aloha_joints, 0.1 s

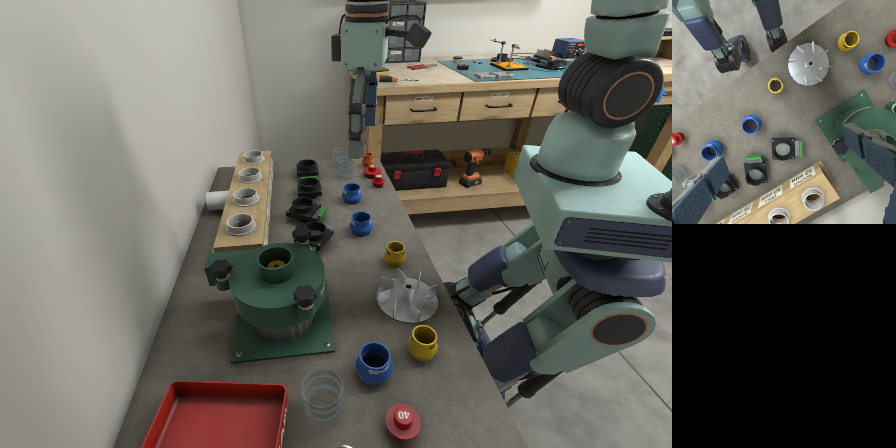R joints -13 8 1 113 0 59 14, 421 99 274, 0 0 -100, 0 100 0, 138. Torso joints 376. Base. Camera 339 688 505, 18 -80 -57, -98 -21 -2
[-0.227, 0.141, 0.022, 1.964, -0.002, 1.037, 0.250, 1.00, 0.376, 0.000, 0.000, 0.000]

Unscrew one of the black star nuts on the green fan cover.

[-0.228, 0.140, 0.023, 1.964, -0.004, 1.038, 0.253, 1.00, 0.376, -0.003, 0.026, 0.000]
